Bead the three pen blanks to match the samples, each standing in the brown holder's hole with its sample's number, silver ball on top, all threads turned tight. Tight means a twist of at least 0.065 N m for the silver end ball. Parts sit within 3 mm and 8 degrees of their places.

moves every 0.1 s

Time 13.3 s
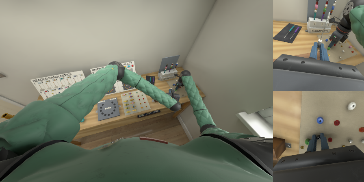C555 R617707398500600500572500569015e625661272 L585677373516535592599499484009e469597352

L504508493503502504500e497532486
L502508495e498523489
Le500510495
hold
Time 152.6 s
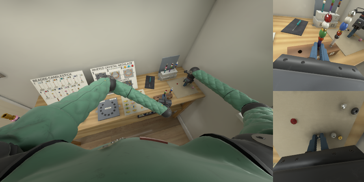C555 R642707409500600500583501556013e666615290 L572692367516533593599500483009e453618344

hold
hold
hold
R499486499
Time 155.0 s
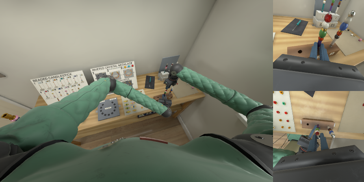C555 R572664367500600500583500556013e669614287 L572692367516533593599500483009e453618344

R495502496
R498500498
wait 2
R499498499
hold
R500500498
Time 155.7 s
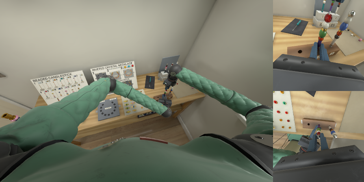C555 R572664367500600500583500556013e668614287 L572692367516533593599500483009e453618344

R500503497
R501504496
R500504497
R499504498
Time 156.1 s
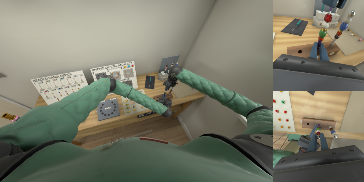C555 R572666366500600500583500556013e669615285 L572692367516533593599500483009e453618344

R498504499
R499503499
R499502499
R499501499
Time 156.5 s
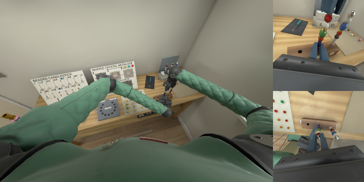C555 R572668366500600500583500556013e668615285 L572692367516533593599500483009e453618344

R499498499 L499498499500500500500
hold
hold
hold
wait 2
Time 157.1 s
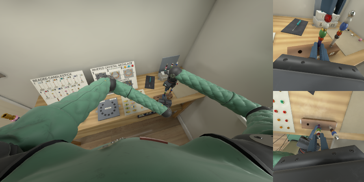C555 R572668366500600500583500556013e668615285 L572692367516533593599500483009e453618344

R499499499500508500500
R499499499500518500500
R499499499500532500500
R499499499500544499500
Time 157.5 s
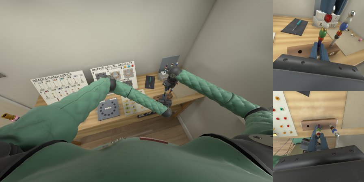C555 R572668366499600500594501535013e667618284 L572692367516533593599500483009e453618344

R499499499500551499500
R499499499500553500500
R500499499500553500500
R499499499500552500500
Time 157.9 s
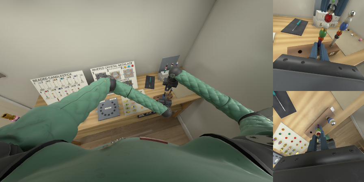C555 R572668366499600500593501464013e663626280 L572692367516533593599500483009e453618344

R499499499500553499500
R499499499500552499500
R499499499500553500500
R499499498500552500500
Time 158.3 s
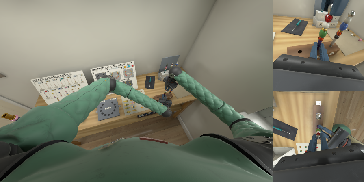C555 R572668366500600500544500410013e656636275 L572692367516533593599500483009e453618344

R499499498500552500500e476527490
R499499499500553499500
R499499499500553499500
R499499499500547500510
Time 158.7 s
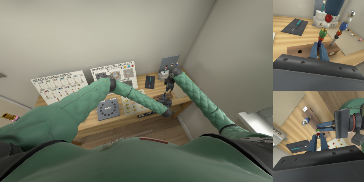C555 R572668366500600500481500402013e645648270 L572692367516533593599500483009e453618344

R499499499500524500508
R499499499500496499500e504495505
R500499499501469499500e523478512
R500498499501454500500
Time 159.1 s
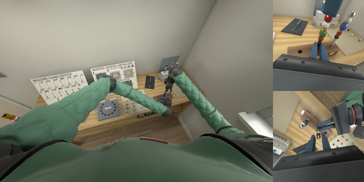C555 R572668366500600500469500405021e645649270 L572692367516533593599500483009e454618344

R499498499500447500500
R499498499500445500500
R499498499500445500500
R499498499500445500500
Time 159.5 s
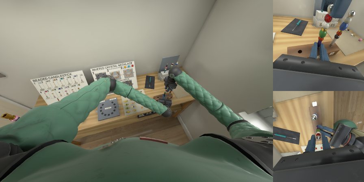C555 R572668366500600500543500410021e656636275 L572692367516533593599500483009e453618344

R498498499500446500500
R499498498499445500500
R499498498499445500500
R499498499500446500500
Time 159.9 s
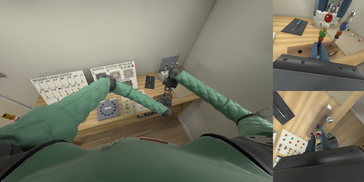C555 R572668366501600500594499466021e663626280 L572692367516533593599500483009e453618344

R499498499500446501500
R499498499500446500500
R499498499500445500500
R499498499500446500500
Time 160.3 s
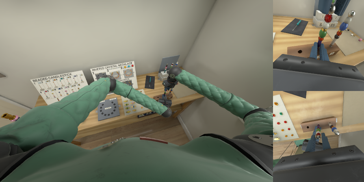C555 R572668366500600500591500541021e667617284 L572692367516533593599500483009e453618344

R499498499500446500500
R499499499500446500500
R499498499500445500500
R499498499500445500500
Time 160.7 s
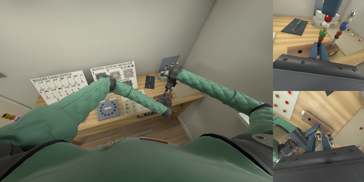C555 R572668366500600500546500589021e670610287 L572692367516533593599500483009e453618344

R499498499500445500500
R499499498500445500500
R499498499500446500500
R499498499500445500500
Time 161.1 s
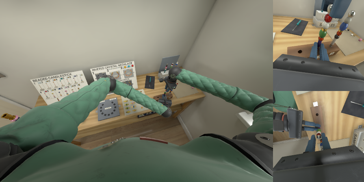C555 R572668366500600500461500592021e672605290 L572692367516533593599500483009e453618344

R499498499500446500500
R499498499500446500500
R499498498500444500500
R499498499501451500488e502488507
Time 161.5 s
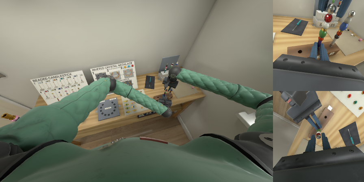C555 R572668366500600500408500539021e673600293 L572692367516533593599500483009e453618344

R499499499501489500500
R499498499500530500500
R499498499500552500500
R499499499500556500500
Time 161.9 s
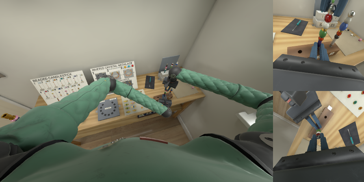C555 R572668366500600500412500548013e673600292 L572692367516533593598500483009e453618344

R499499499500556500500
R499499498500556500500
R499498499500556500500
R499498499500556500500
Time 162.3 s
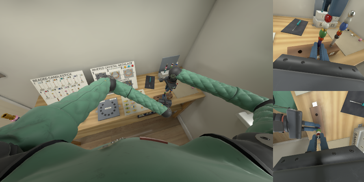C555 R572668366500600501473499596013e672606289 L572692367516533593599500483009e453618344

R499498499499556500500
R499499498499557500500
R499499499500556500500
R499499499500555500500
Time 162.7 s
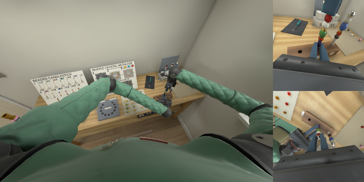C555 R572668366500600500550500587013e669612286 L572692367516533593599500483009e453618344

R499498499500556500500e492516495
R499498499500557500500
R499498499500557499500
R499499499500557500500
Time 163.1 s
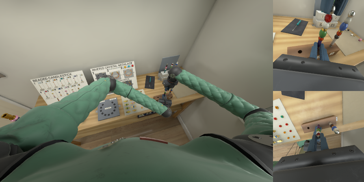C555 R572668366500600500599500515013e666619283 L572692367516533593599500483009e453618344

R499499499500555500500
R499499499500556500500
R499498499500556500500
R499498498500556500500
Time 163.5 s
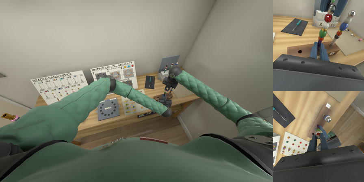C555 R572668366499600500580501440013e661629279 L572692367516533593599500483009e453618344

R499499498500556499500
R499499499500556499500e478527491
R499499499500555500500
R499499499500556500500
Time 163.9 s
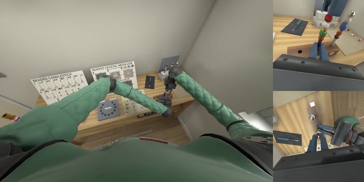C555 R572668366500600500514500401013e653640273 L572692367516533593599500483009e453618344

R499499498500556500500
R499498499500553500500e468530491
R499499499500534499500
R499499499
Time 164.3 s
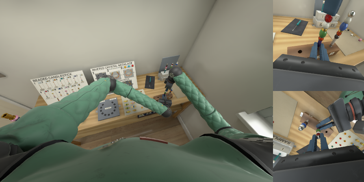C555 R572668366500600500448500415013e642651269 L572691367516533593598500483009e453618344

hold
R499499499500500500500
R499498499500499500510
R499498499500492500508
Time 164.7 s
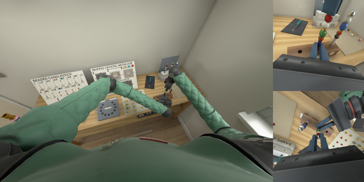C555 R572668366500600500447500415013e641652269 L572692367516533593598500483009e453618344

R499499499500483500500
R499499499500468500500
R499498499500454500500
R499498499501446500500e530467516
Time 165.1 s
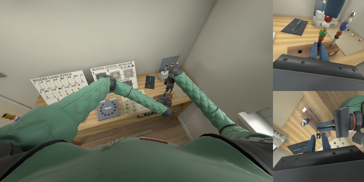C555 R572668366500600500486500401021e649645272 L572692367516533593599500483009e453618344

R499498499500445500500
R499498499500446500500
R499498499500446501500
R499498498500446501500
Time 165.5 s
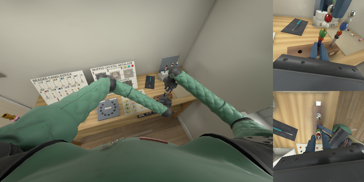C555 R572668366500600500559500419021e659632277 L572692367516533593599500483009e453618344

R499498498500445500500
R499498499500445500500
R499498499500445500500
R499498499500445500500
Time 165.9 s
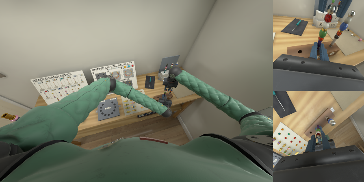C555 R572668366500600500599500483021e665622282 L572692367516533593599500483009e453618344

R498498499500445500500
R499498499500445500500
R499498499500445500500
R500498499500446500500
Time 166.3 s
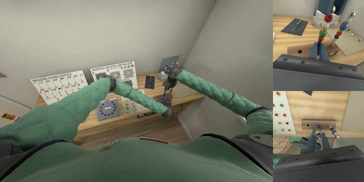C555 R572668366500600500587500550021e668615285 L572692367516533593599500483009e453618344

R499498499500446500500
R499499498500445500500
R499498499500445500500
R499498499500445499500
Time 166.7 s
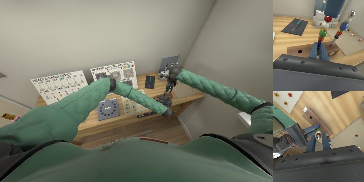C555 R572668366500600500519500598021e671608288 L572692367516533593599500483009e453618344

R498498499500445500500
R499498499500445500500
R500498499500445500500
R499499499500445500500
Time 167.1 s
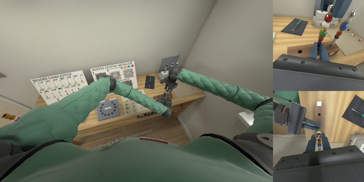C555 R572668366500600500445500584021e672603291 L572692367516533593599500483009e453618344

R499498499500444500500
R499498499500445500500
R499498498500453500489
R499498499501490500500e500496503
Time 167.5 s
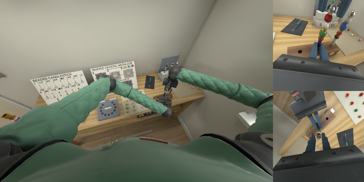C555 R572668366500600500403500524021e673598293 L572692367516533593599500483009e453618344

R499498499501528500500
R499499498500551500500
R499499498500556500500
R499499499500557500496
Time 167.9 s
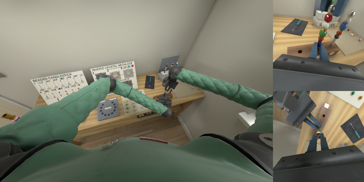C555 R572668366500600500430500571013e673601292 L572692367516533593598500483009e453618344

R499499499500556500500
R499499499500556500500
R499499499500556500500
R499499499500556500500
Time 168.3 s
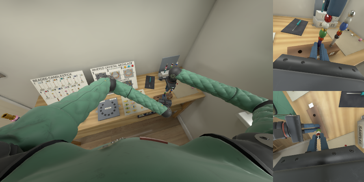C555 R572668366500600500501500600013e671607289 L572692367516533593599500483009e453618344

R499499499500557500500
R499499499500556500500
R499499498500556500500e493515496
R499499499500557500500
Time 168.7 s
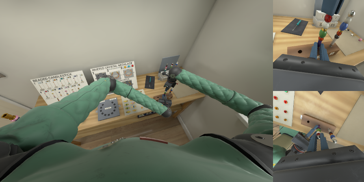C555 R572668366500600500573500568013e669613286 L572692367516533593598500483009e453618344

R499499499500556500500
R499499499500556500500
R499499499500556500500
R499499499500557500500
